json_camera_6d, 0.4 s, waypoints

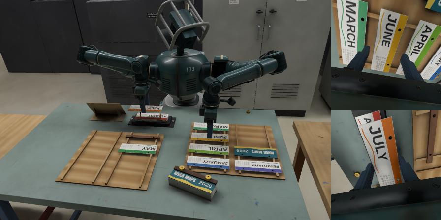R -96 -15 1214, 7 86 50, -19 51 -84, 55. L 191 86 1087, 6 86 51, -18 51 -84, 70. Base. Camera 696, -7 -86 -51
{"right": {"position": [-0.096, -0.015, 1.214], "rotation": [0.980, 0.031, -0.198, -0.186, 0.507, -0.842], "gripper": 0.055}, "left": {"position": [0.191, 0.086, 1.087], "rotation": [0.982, 0.044, -0.186, -0.182, 0.511, -0.840], "gripper": 0.070}, "base": [0.000, 0.000, 0.000]}

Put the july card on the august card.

{"right": {"position": [-0.070, -0.022, 1.244], "rotation": [0.979, 0.028, -0.199, -0.186, 0.511, -0.839], "gripper": 0.049}, "left": {"position": [0.191, 0.086, 1.087], "rotation": [0.982, 0.044, -0.186, -0.182, 0.510, -0.841], "gripper": 0.070}, "base": [0.000, 0.000, 0.000]}
